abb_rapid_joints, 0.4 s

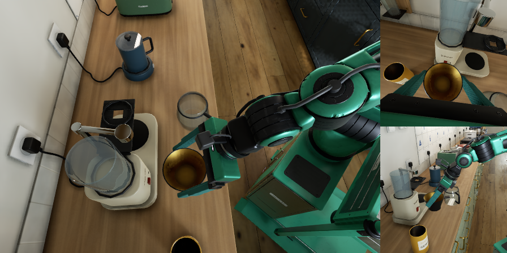R joints -100 4 -36 112 8 29 9, 565 468 165, 39 45 -80, 76 -65 0, 109. Camera 445 554 697, 31 -33 -89, -75 -66 -2
MoveAbsJ [-99.9,4.0,-36.0,111.7,8.3,29.1,9.0], vmax, fine, tool0;
g_MoveTo 109.0;

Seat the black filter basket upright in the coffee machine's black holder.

MoveAbsJ [-92.9,2.7,-38.9,104.0,2.5,37.1,3.1], vmax, fine, tool0;
g_MoveTo 95.0;
